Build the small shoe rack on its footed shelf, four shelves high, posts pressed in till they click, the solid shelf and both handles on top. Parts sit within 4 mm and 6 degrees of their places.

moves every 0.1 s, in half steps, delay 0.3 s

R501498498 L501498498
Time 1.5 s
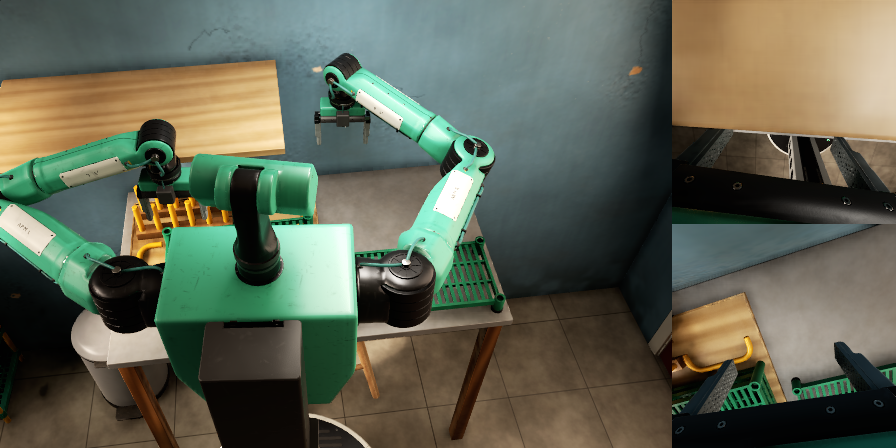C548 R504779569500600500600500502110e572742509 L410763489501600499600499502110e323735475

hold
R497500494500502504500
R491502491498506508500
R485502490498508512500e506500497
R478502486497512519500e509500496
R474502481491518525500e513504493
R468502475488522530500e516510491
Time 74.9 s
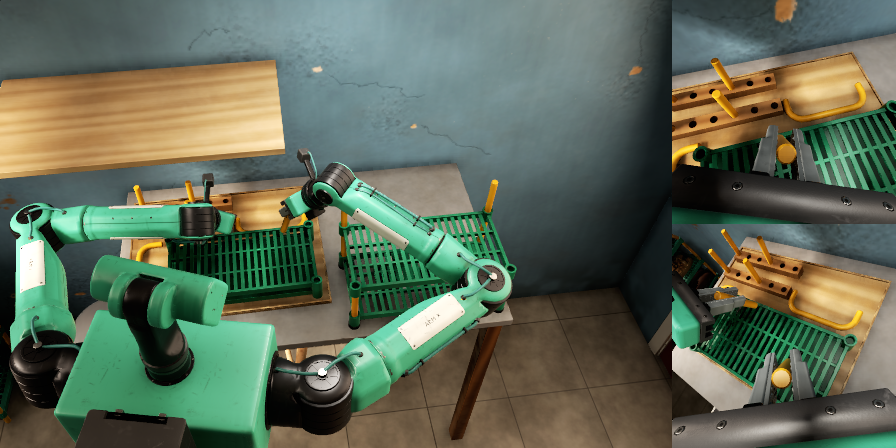C548 R475778507449578536572517567015e576762434 L429795518506572569596515476015e337770487

R605488476494508494500 L574498454491512495500
R604494477495506493500 L574496454489512494500
R604496477498506492500 L572496453489512494500
R604496477498506492500 L570496452489512496500
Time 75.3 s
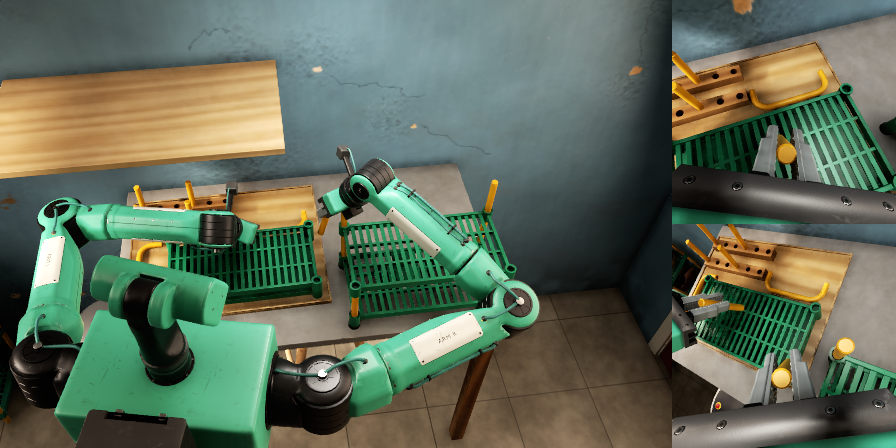C548 R498774501454582534577518561015e584759417 L445795508514575565594511467015e351770491

R604498477498504492500 L570494452489512496500e567510503
R602498476499504493500 L571490455489510496500
R604498477499504493500 L571490455489510496500
R604500477499504493500 L570484452488510498500
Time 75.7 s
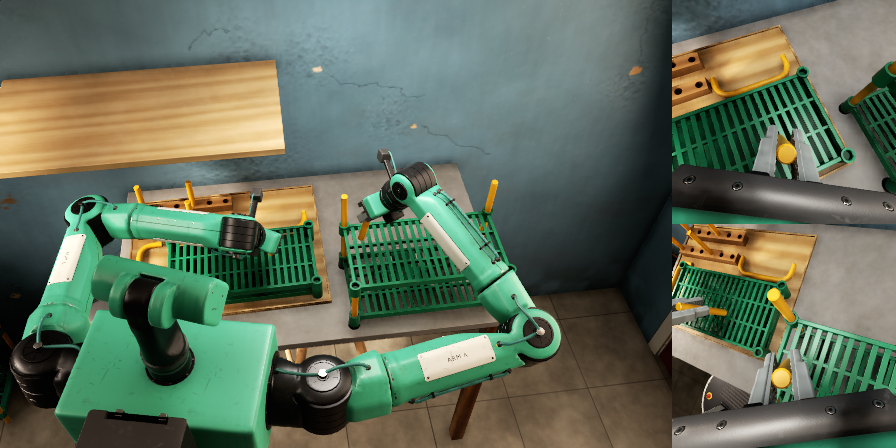C548 R521773496460585534581515557015e589759402 L462794498522579557591505458015e365770492

R603502479499504493500 L569482454489510499500
R605502480499504493500 L567478457491510500500e574490491
R606502478500504491500 L566474459492508502500e578488486
R604502477500504491500 L564472458494508503500e574462486
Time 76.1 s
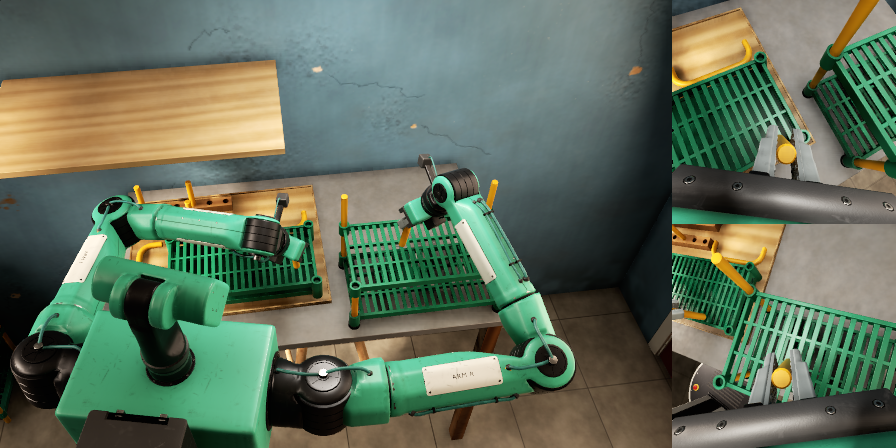C548 R544774491465587535583512555015e591759389 L477791488527584548587499451015e381769491

R601502478502504492500e500498484 L563470460496506503500e565440486
R601504478502504492500e501498473 L562468461495506504500e563432482
R606502478502504492500e500494475 L561466463495506504500e563430478
R598502479501502494500 L555466466495506504500e555434475
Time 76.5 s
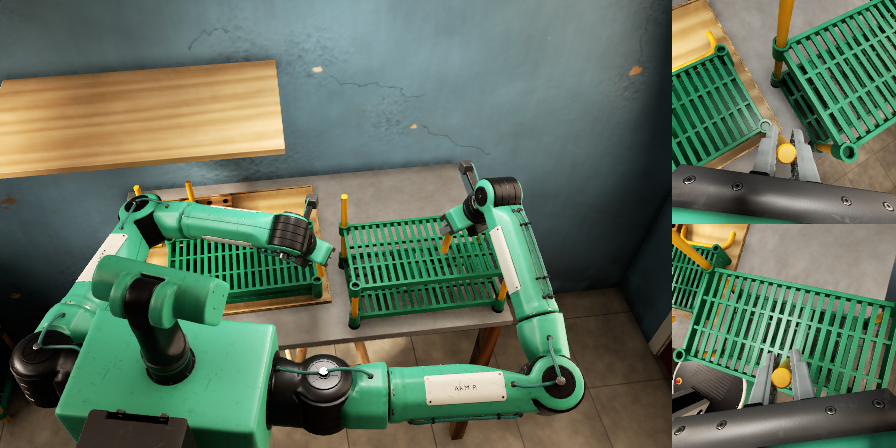C548 R567775487470588536585507553015e592759380 L493786480528587541584498446015e396761488

R590502481499502493500 L546472471496504503500e546440475
R572502485499504493500 L536476476498504504500
R552500488 L526480482
R530500491 L513486489
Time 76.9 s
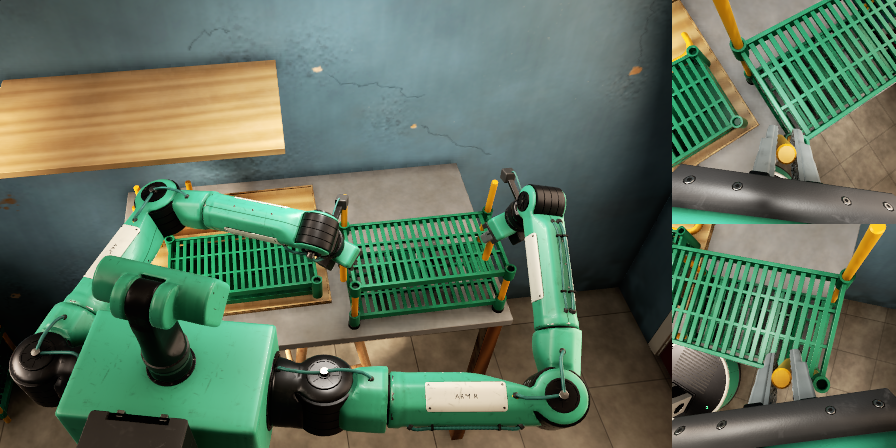C548 R587776483474589537586503552015e592758376 L505780473527589537582499443015e406750485

R511498497501500498500 L503494495500500500500
L498498499
hold
hold
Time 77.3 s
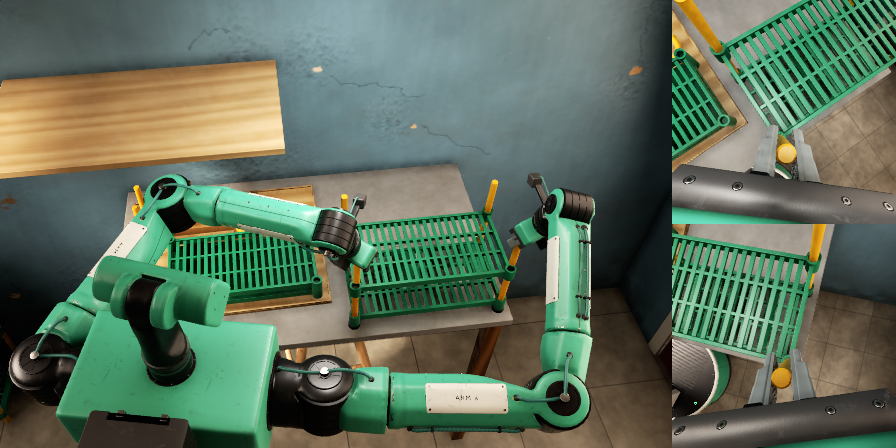C548 R601776480478590537587501550015e592758375 L511776469526590536581500442015e412743481

hold
R495498497
R492498498 L495498497
hold
hold
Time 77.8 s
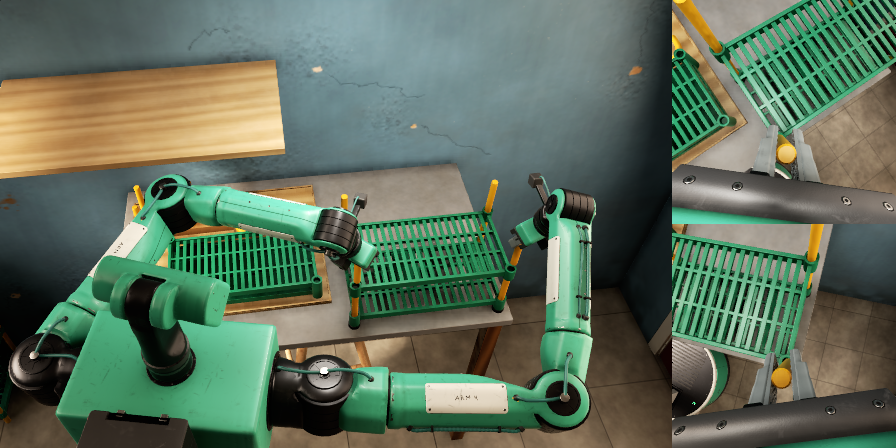C548 R600776480478590538587500550015e592758375 L511776469526590535581500441015e412744481

hold
R497504496 L496506498
R497514494 L496516498
R496520495 L496522500
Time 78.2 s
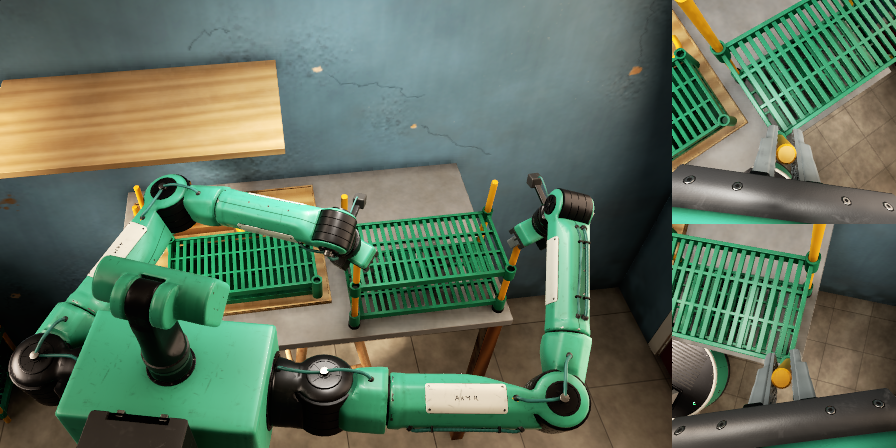C548 R600776480478590538587500550015e592758375 L511776469526590535581500441015e412744481

R496522498 L496524498
R498526499 L496528498
R499526497 L498528499
R499516497 L498516499
